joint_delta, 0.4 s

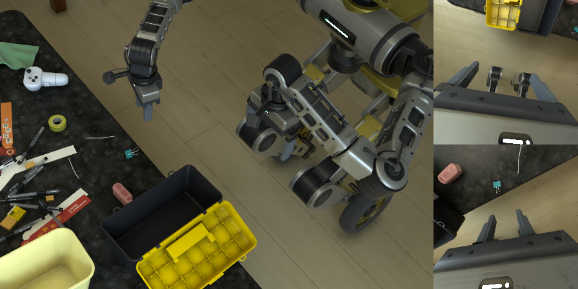R joints 67 43 -67 86 73 -95 53, 498 -243 153, -1 0 -100, -24 -97 1, 44. L joints 82 28 -62 108 90 -115 78, 392 94 311, 0 0 -100, 0 -100 0, 110. Torso joints 104. Camera 1110 669 1435, -43 -44 -79, -78 62 8

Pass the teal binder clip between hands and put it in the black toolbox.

R472388484272448596437500
